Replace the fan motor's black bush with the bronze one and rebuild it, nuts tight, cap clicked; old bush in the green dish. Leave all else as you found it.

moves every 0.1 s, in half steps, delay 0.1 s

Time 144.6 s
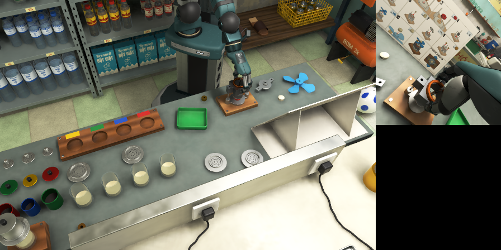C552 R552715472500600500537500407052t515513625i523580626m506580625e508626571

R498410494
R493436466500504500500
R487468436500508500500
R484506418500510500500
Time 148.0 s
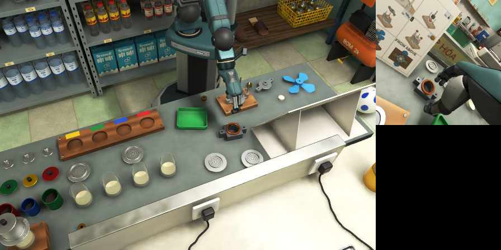C552 R541716448500600499525499403056t515511625i524581626m507583626e510631555

R536490591503488501500t500500499i500499500m500499500
R547512582502484499500t500499500i500501500
R549532571502484499500m500501500
R535556542
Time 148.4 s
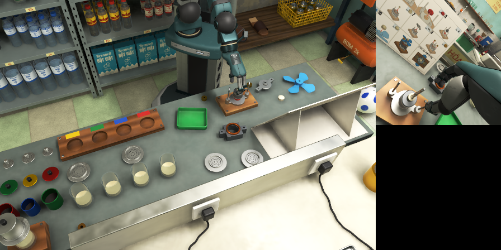C552 R546713465500600499532499405050t515515624i524579625m507580625e508626569

R516570517502496499500
R506560504
R503538501
R503516501
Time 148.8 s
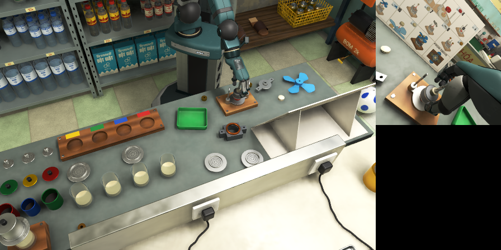C552 R552726472500600500537500407052t515513624i524580625m507580625e510627567

hold
hold
R500500500t500505500i500495500m500495500
hold
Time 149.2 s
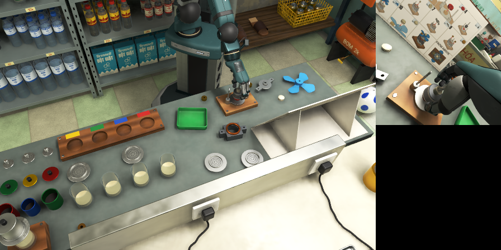C552 R552728472500600500537500407052t515513625i524580625m507580625e510627566

Rt500505500i500495500m500495500
Rt500505500i500495500m500495500
Rt500504500i500495500m500495500
Rt500504500i500495500m500495500
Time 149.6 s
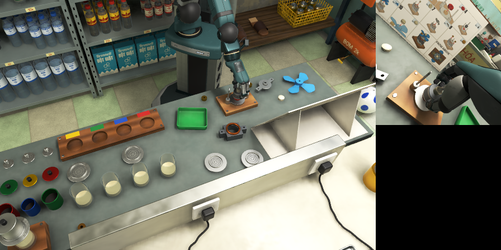C552 R552728472500600500537500407039t515520625i524573625m506573625e510627566

Rt500501500i500495500m500498500
Rt500504499i500498499
Rt501512498i499496499m500496499
Rt501518495i499493498m500493497
Rt501514497i499494499m500494498
